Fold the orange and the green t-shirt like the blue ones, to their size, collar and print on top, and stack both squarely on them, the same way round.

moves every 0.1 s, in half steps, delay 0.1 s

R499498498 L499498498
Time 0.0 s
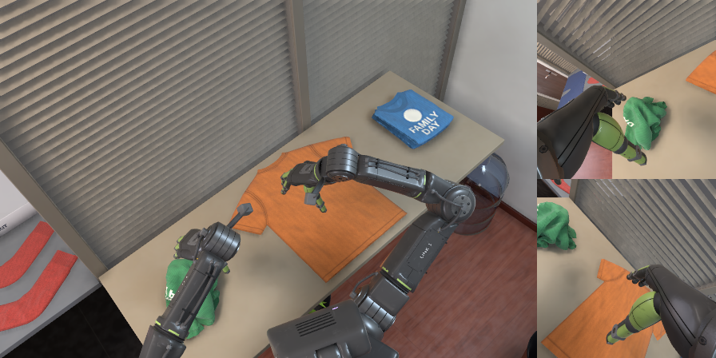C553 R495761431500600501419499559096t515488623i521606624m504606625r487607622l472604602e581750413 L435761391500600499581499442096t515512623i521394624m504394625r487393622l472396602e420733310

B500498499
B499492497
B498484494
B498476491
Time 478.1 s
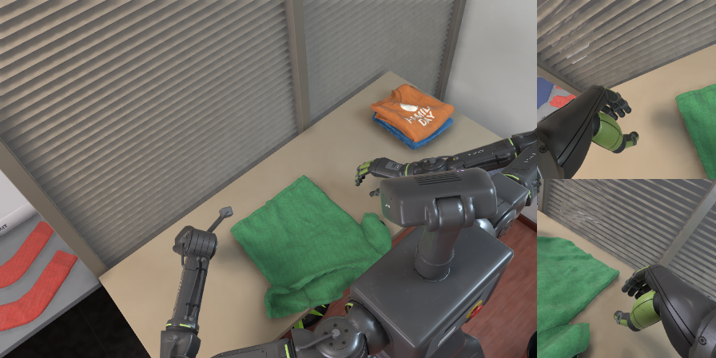C553 R540800465454589507430459558036t515521625i521572625m504573625r488573622l473575609e654744447 L425788413514599510576496435036t515479624i521427625m504427625r487427622l472425609e432744313

hold
hold
hold
hold
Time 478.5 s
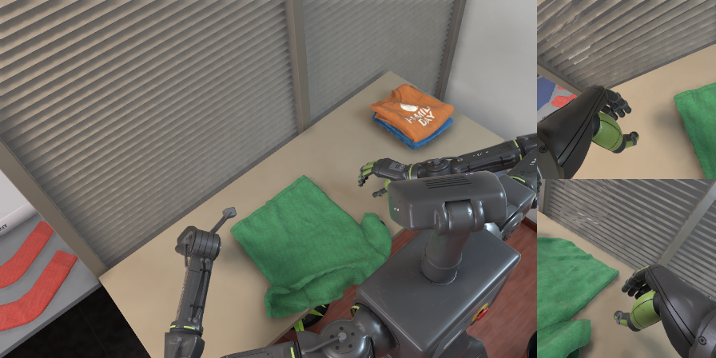C553 R542799464454588508430458558036t515521625i521572625m504572625r488573622l473575609e654745447 L427786412513599510576497435036t515479624i521427625m504427625r487427622l472425609e432744314

hold
hold
hold
hold
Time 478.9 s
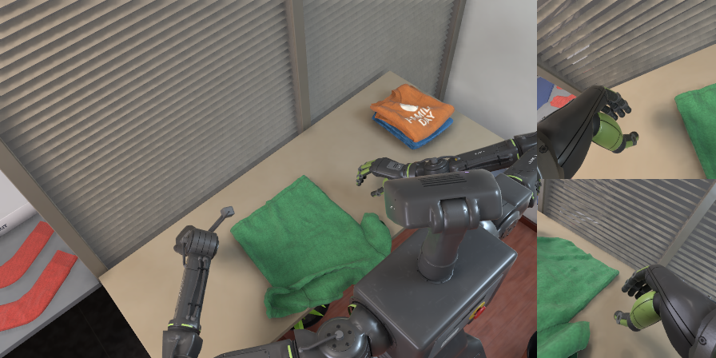C553 R541800465454588508430458558036t515521625i521572625m504573625r488573622l473575609e654745447 L426787412514599510576496435036t515479624i521427625m504427625r487427622l472425609e432744314

R499494496 L502496501500502500500
R495492495501498498500 L501496502
R491490489501496498500 L503496505500506500500
R487490482502492499500 L506496508501510502500
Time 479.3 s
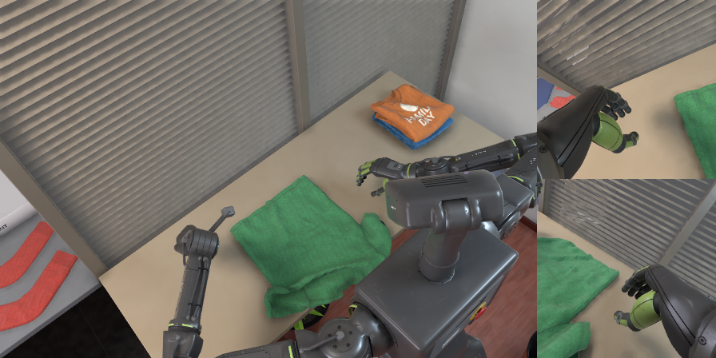C553 R541799464454589508429459557036t515521625i521572625m504573625r488573622l473575609e654746447 L427787413514599510575496434036t515479624i521427625m504427625r487427622l472425609e432744314

R480488474503490497500 L507496510501512502500
R475486470504488495500 L509500513501514502500
R469486464504486493500 L510502517501518502500
R464484459504484493500 L511502520501522502500
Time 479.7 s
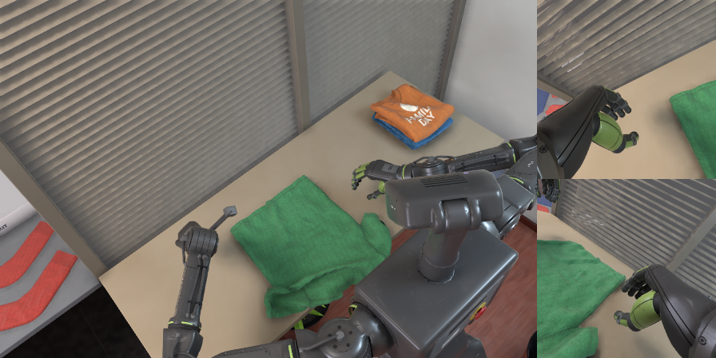C553 R537797459456590506424460552036t515521625i521572625m504572625r488573622l473575609e652752447 L428786415513599509569498428036t515479624i521427625m504427625r487427622l472425609e432744316

R457482452504480493500 L512502522501526504500
R455482446505478491500 L514502525501528504500
R452484441505476489500 L513504527501530504500
R449486438507476490500 L515506527501530504500
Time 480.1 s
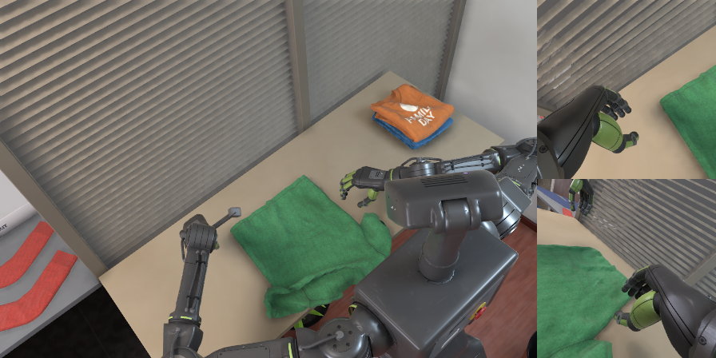C553 R528794450462592503416464539036t515521625i521572625m504572625r488573622l473575609e643765451 L430787420512599507555500416036t515479624i521427625m504427625r487427622l472425609e432745319

R449488438507476490500 L515508527503530505500
R451488438507476490500 L514510525503532505500
R451490440505476489500 L514510523501532504500
R451492438505474489500 L514510523501532504500
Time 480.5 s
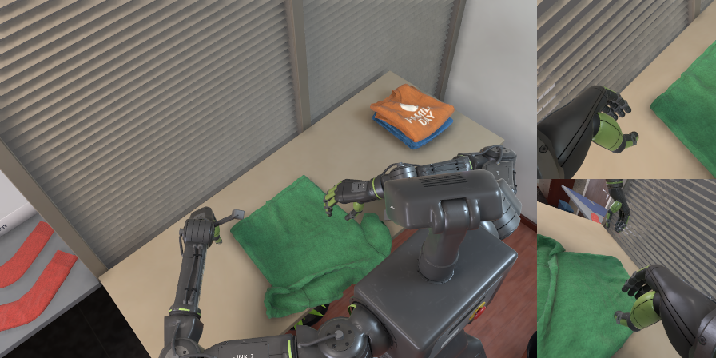C553 R517792437469595501407470522036t515521625i521572625m504573625r488573622l473575609e623776457 L433790426511599506533502406036t515479624i521427625m504427625r487427622l472425609e432747324

R453494439505474489500 L514512523503532505500
R453496439505476491500 L513514520503532505500
R452498436504476493500 L513512520501532504500
R453502432502476492500 L513512520501532504500e502502528
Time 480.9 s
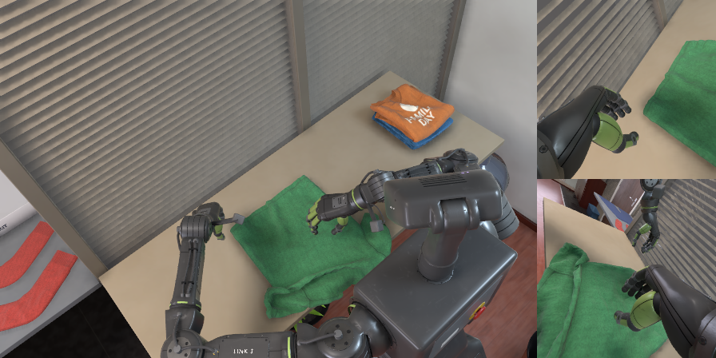C553 R506791424478597499403478502036t515521625i521572625m504573625r488573622l473575609e600781460 L436793431509600505509504400036t515479624i521427625m504427625r487427622l472425609e432749329

R451506430502476492500 L513514518501532504500e504506528
R449508429502476492500 L512516516503530505500e506514529
R449512429502476492500 L512516516503532505500e506516529
R451514430502474492500 L512516516501532504500
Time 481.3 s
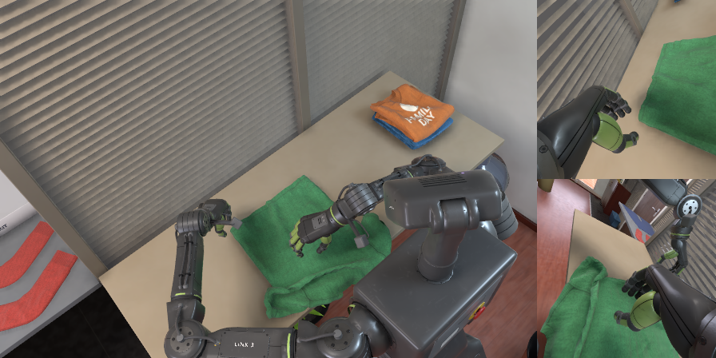C553 R495793409485599498403484484036t515521625i521572625m504573625r488573622l473575609e579782457 L438796436507600504485505401036t515479624i521427625m504427625r487427622l472425609e433750335

R455516433502474492500 L512516516501532504500
R459516438502476494500 L511516513501530504500
R462518443502476494500 L511518512501528504500
R468520451502476492500 L513518512499524504500
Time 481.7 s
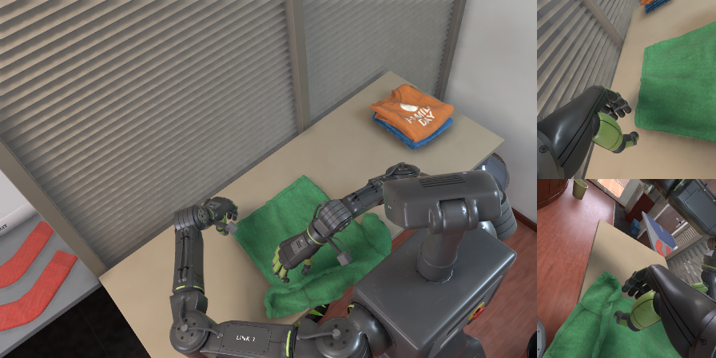C553 R484797395492600497407491466036t515521625i521572625m504573625r488573622l473575609e563781451 L440800439505600503462505408036t515479624i521427625m504427625r487427622l472425609e435753341

R474520461502480494500 L511520512499520504500
R480520469501484496500 L509524511499516504500
R484522475501488498500 L510526509499514504500
R485524479502492499500 L510524507497514503500
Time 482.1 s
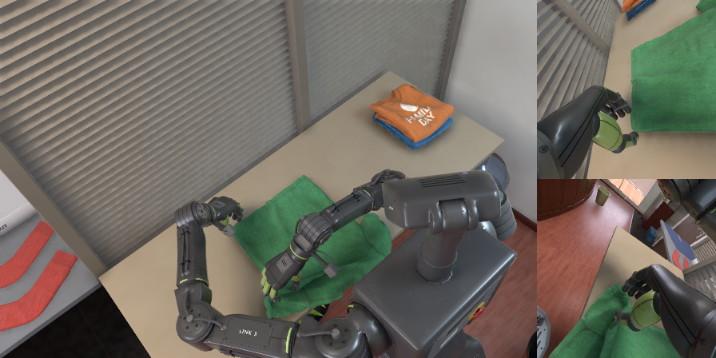C553 R477802386497600498413497451036t515521625i521572625m504573625r488573622l473575609e553780446 L441805442503600502448503415036t515479624i521427625m504427625r487427622l472425609e437756347

R490524485502494499500 L509522507497514503500
R494524486501494498500 L509522507499512502500
R496522491500496500500 L505520504499510502500
R498518493502496501500 L505514504499508502500
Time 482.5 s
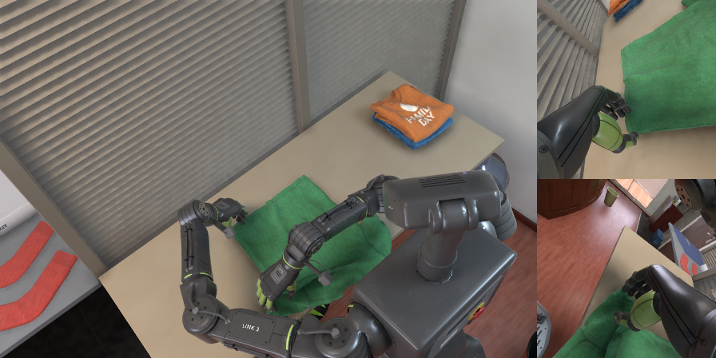C553 R474808382499600499416499446036t515521625i521572625m504573625r488573622l473575609e550781442 L443811443501600501440501420036t515479624i521427625m504427625r487427622l472425609e439759352

R499512496 L506510502499506502500
R499510496500498500500 L506508502499506502500
R501506498500498500500 L504506499
R502502501 L502502499
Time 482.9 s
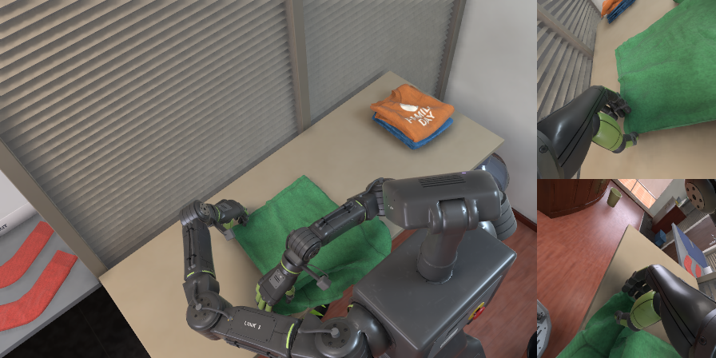C553 R473811381500600500417499445036t515521625i521572625m504573625r488573622l473575609e550782441 L443814444500600500435500424036t515479624i521427625m504427625r487427622l472425609e441760354

hold
L502498501
R504498499
hold
hold
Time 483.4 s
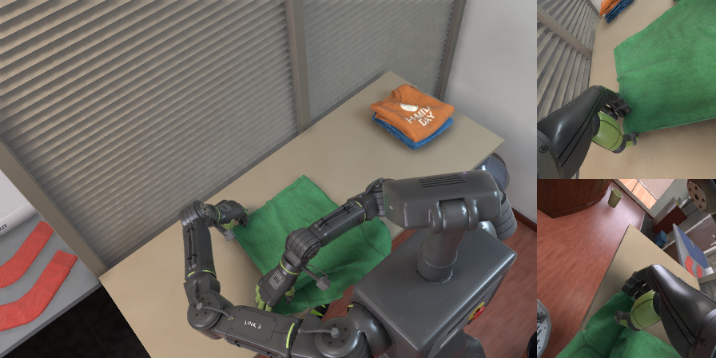C553 R473812381500600500417500444036t515521625i521572625m504573625r488573622l473575609e550782441 L443815444500600500435500424036t515479624i521427625m504427625r487427622l472425609e441760355

hold
R504498501 L504496499
L504494499
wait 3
R504500499 L502500499
R504508499 L502506499
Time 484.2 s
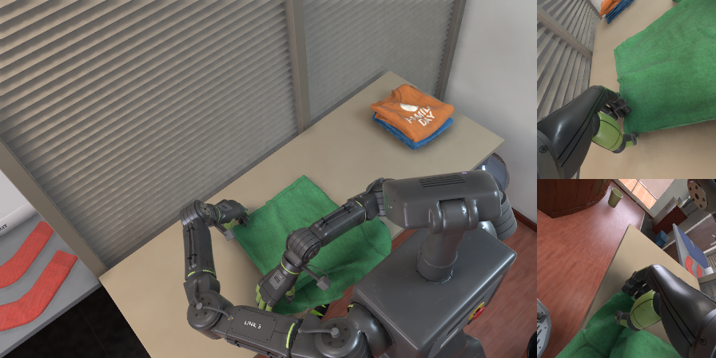C553 R474812381500600500417500444036t515521625i521572625m504573625r488573622l473575609e550782441 L443815444500600500435500424036t515479624i521427625m504427625r487427622l472425609e441760354

R504514499 L503510497
R504516499 L503510497
R507516498 L501510496
R507516498 L501510496
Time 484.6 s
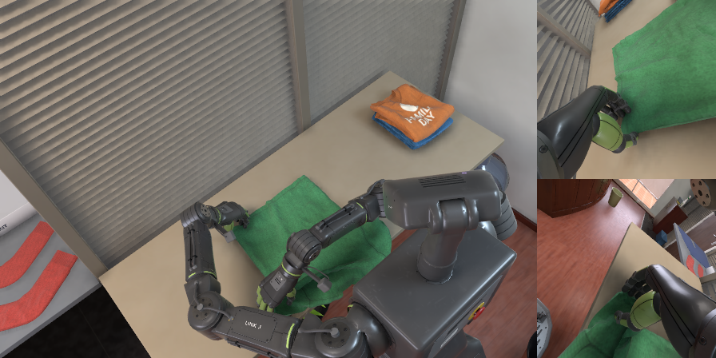C553 R474814381500600500417500444036t515521625i521572625m504573625r488573622l473575609e551784441 L443816444500600500435500424036t515479624i521427625m504427625r487427622l472425609e441761354

R505514497 L501510496
R502510499 L501510496
R502508501
hold
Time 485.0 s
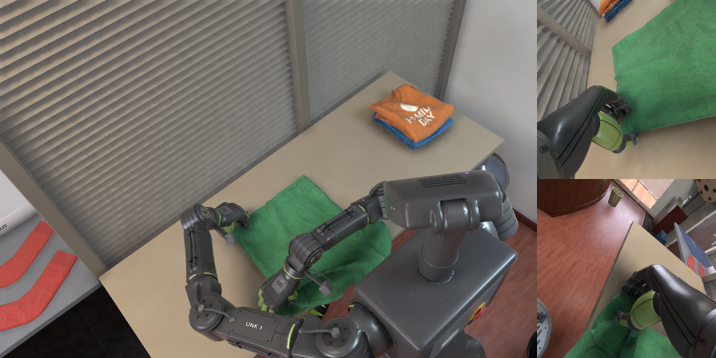C553 R475817381499600500417499444036t514521625i521572625m504572625r488573622l473575609e552785440 L443817444500600501435501424036t515479624i521427625m504428625r487427622l472425609e441762354

R502506501t501500500 L501508496
hold
Rt501504500i500498500m500499500r500494500l500494500 Lt500497500i500502500m500501500r500506500l500505500
R504504501t501510498i500496499m500498499 Lt501490498i500505499m500502499
Rt501515497i500493499m500497499 L501506496t501484497i500508499m500504499
Rt501515497i500494499m500497499r500498500 Lt501486497i500509499l500502500
